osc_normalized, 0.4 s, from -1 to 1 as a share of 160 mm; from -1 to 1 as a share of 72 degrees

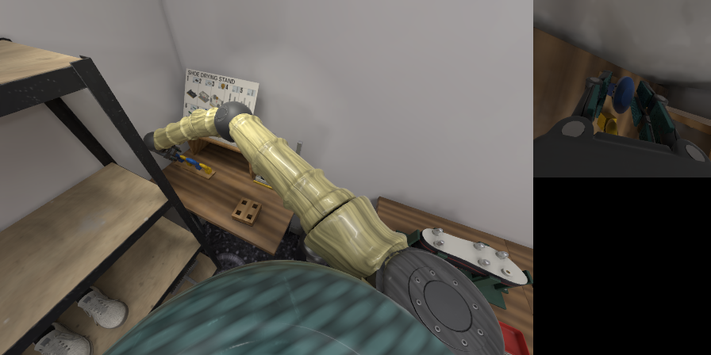R 1048 126 90, 60 -11 -80, 54 -68 50, 44. Base. Head -25 48. Camera 122 -33 754, 61 -28 -74, -41 -91 0

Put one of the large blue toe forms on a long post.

[-0.001, 0.007, 0.002, 0.000, 0.000, 0.000, 0.75, 0.000, 0.000, 0.000, 0.000, 0.000]
